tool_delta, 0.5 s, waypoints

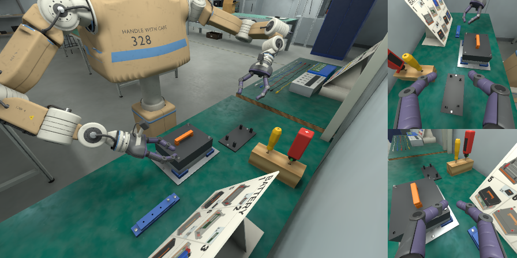R -64 421 397, 84 50 23, 27 0 -96, 15, tips 0 -16 146, 0 16 147. L 235 335 649, -45 64 -62, -82 0 58, 62, tips 0 40 146, 0 -39 146. Base. Camera 578, 1 63 78, 100 -2 0

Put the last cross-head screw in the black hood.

R432583494492500504501t500501500i500500500 L500500500500500500501t500500500i500500500 B500500501
